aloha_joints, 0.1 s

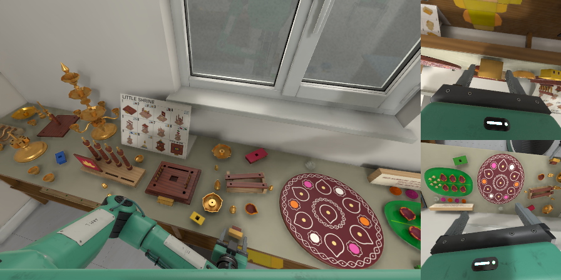R joints 22 117 -16 105 116 -91 7, 393 -588 517, 0 0 -100, 0 100 0, 110. L joints 40 8 -120 107 -23 -91 102, 315 -94 32, 76 -30 -57, 36 93 0, 71. Torso joints 743. Base. Head 0 47. Camera 133 -3 774, 68 0 -73, 0 -100 0
[0.704, 0.145, -2.091, 1.876, -0.408, -1.580, 1.785, 0.65, 0.391, 2.038, -0.285, 1.838, 2.023, -1.589, 0.114, 1.00, 0.743, 0.000, 0.000, 0.000, 0.001, 0.819]

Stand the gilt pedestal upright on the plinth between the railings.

[0.704, 0.144, -2.088, 1.853, -0.405, -1.557, 1.791, 0.65, 0.393, 2.039, -0.287, 1.839, 2.023, -1.589, 0.114, 1.00, 0.743, 0.000, 0.000, 0.000, -0.001, 0.819]
